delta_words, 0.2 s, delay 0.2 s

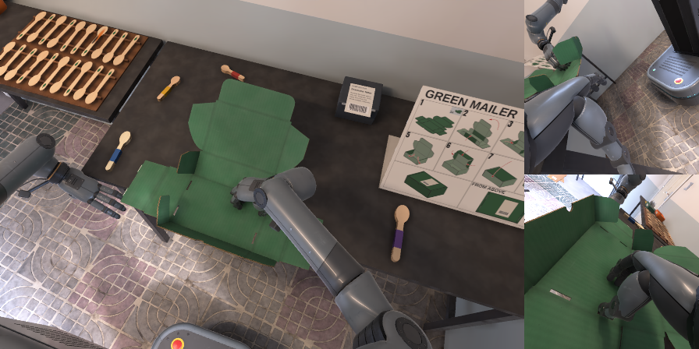R -28 860 358, 0 100 0, -90 0 43, 45, tips 17 15 123, 26 76 124, 6 77 124, -15 73 121. L -479 954 408, 19 98 2, -89 17 42, 96, tips 17 36 107, 32 -130 106, 6 -131 108, -21 -131 104. Base. Camera 1659, 0 88 47, 100 0 0

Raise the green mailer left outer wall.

R right 3 down 8 tipaway 0 open 1t499501500i500502500m500500501r500500500 L right 36 up 41 near 13 tipright 1t500501499i500500500m500500500r500500500 B500500500
